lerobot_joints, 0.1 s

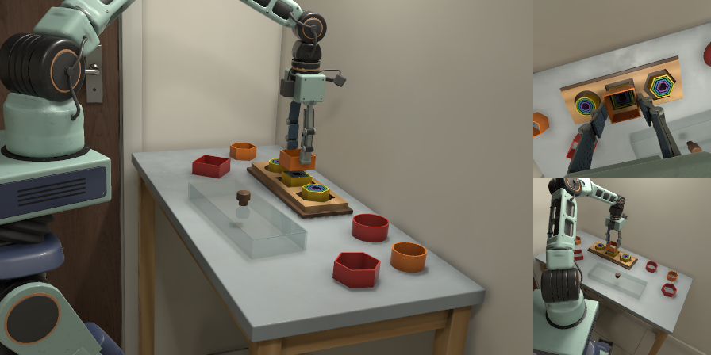R joints -21 53 -45 81 40 63 -11, 608 -62 101, 0 1 -100, -35 -94 0, 62. Torso joints 345. Base. Camera -462 -1088 522, 65 69 -31, 74 -67 6
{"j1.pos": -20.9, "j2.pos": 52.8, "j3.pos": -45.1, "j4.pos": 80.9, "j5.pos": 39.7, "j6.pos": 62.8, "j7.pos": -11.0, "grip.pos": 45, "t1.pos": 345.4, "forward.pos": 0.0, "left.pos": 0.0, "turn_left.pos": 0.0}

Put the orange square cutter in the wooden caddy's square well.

{"j1.pos": -20.8, "j2.pos": 53.2, "j3.pos": -44.8, "j4.pos": 81.4, "j5.pos": 40.1, "j6.pos": 61.6, "j7.pos": -11.3, "grip.pos": 43, "t1.pos": 345.5, "forward.pos": -0.2, "left.pos": -0.2, "turn_left.pos": 0.0}
